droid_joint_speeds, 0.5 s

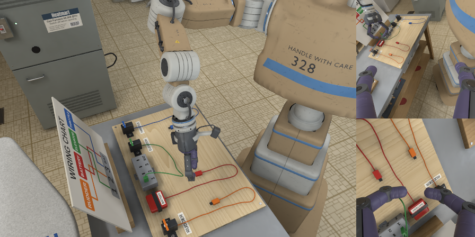R joints 107 36 -110 89 -57 13 123, 501 -212 107, 21 31 -93, 88 36 32, 25, tips 0 -21 130, 0 20 130. L joints 69 69 -27 138 -64 38 164, 273 169 291, 3 -81 -58, -95 15 -26, 126, tips 0 75 146, 0 -74 147. Torso joints 441. Base. Camera 885 -14 779, -58 -37 -72, -52 86 -2

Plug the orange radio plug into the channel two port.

[0.02, -0.67, -0.21, -0.13, -0.15, -0.23, -0.01, 0.80, 0.000, 0.000, 0.000, 0.000, 0.000, 0.000, -0.01, 0.00, 0.00, 0.00, 0.00, 0.00, 0.00, 0.00, 0.000, 0.000, 0.000, 0.000, 0.000, 0.000, 0.002, 0.000, 0.000, 0.000]
